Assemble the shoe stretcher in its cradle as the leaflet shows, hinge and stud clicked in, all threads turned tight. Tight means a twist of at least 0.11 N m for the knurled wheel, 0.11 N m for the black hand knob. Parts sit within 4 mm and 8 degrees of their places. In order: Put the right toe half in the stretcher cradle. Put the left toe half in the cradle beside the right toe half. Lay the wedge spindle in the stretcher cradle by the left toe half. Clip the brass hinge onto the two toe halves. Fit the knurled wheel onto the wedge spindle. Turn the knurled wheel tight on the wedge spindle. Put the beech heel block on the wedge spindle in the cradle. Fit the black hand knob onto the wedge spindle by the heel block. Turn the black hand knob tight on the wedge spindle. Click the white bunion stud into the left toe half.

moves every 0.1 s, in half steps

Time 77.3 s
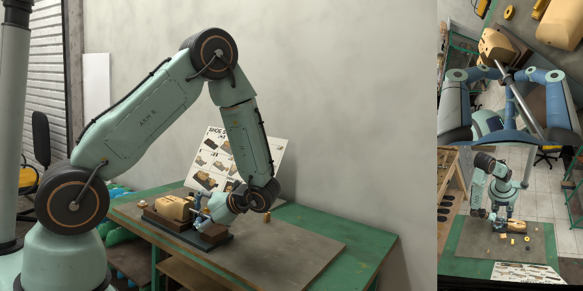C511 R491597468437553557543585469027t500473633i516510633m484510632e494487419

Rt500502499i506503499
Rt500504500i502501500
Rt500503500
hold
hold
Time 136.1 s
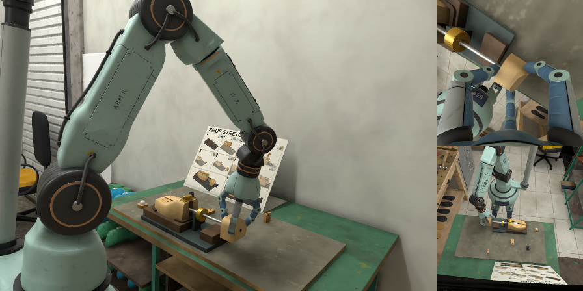C511 R514591449482597514575523438052t500471646i531519646m469519646e470470412

R474500521
R471500521
R470498523500502500500
R470498525
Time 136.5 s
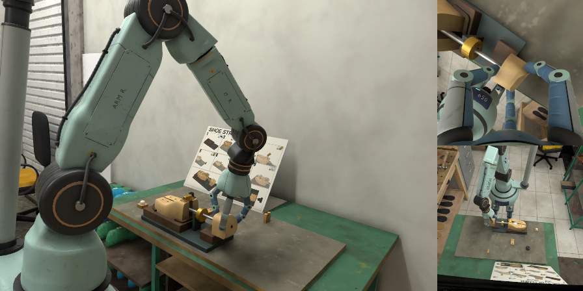C511 R508591454482597514575523438052t500471646i531519646m469519646e468469413

R470500523
R474500521502500501500
R479500516
R487500507
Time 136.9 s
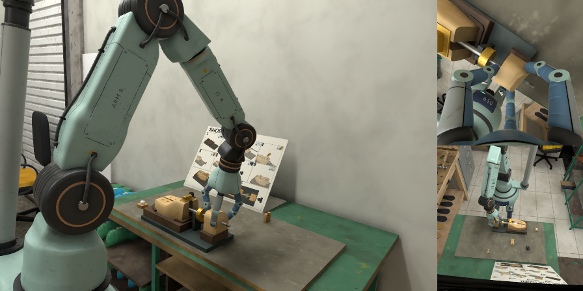C511 R502591458482597515575523438052t500471646i531519646m469519646e465469413

R496500503
hold
hold
R500500500t500502500i487496497m513496497
Rt500501500i495499499m504499499
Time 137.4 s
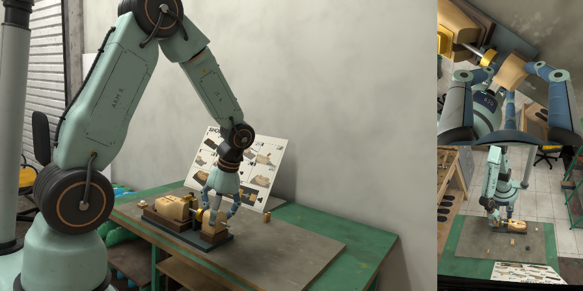C511 R502592459482597515575523438052t500471646i532519646m469519646e465469413

Rt500499500i501501500m499501500
Rt500497500i503502500m497502500
Rt500495500i504502500m497502500
Ri503502500
